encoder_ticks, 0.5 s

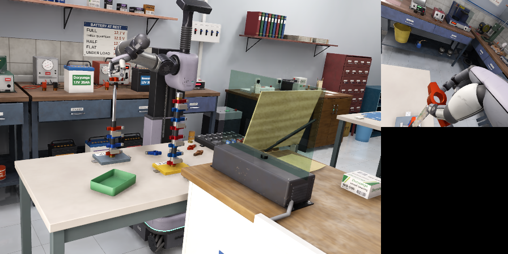R joints 158 78 34 79 56 103 -62, 408 -604 375, 31 -21 -93, -57 -82 0, 14, tips 13 19 104, 13 55 105, 5 38 53, -9 36 47. Torso joints 809. Base. Camera 1793 -1226 586, -77 58 -26, 58 81 10
3849,2933,2433,2946,2682,3217,1340,14,13,19,104,13,55,105,5,38,53,-9,36,47,809,0,0,2048

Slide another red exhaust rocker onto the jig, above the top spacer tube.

3840,2961,2421,2971,2667,3202,1365,0,14,33,101,15,41,101,5,38,53,-9,36,47,809,0,0,2048
